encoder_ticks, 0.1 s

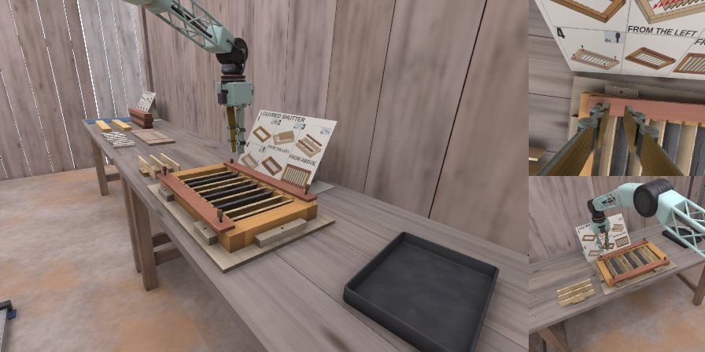R joints -16 67 46 -1 66 17, 1070 295 136, 5 -1 -100, 0 -100 1, 28. Torso joints 195. Camera 526 -575 388, 58 74 -34, 79 -61 3
1863,2805,2566,2031,2793,2241,28,195

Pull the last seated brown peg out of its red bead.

1845,2825,2548,2037,2788,2256,28,195
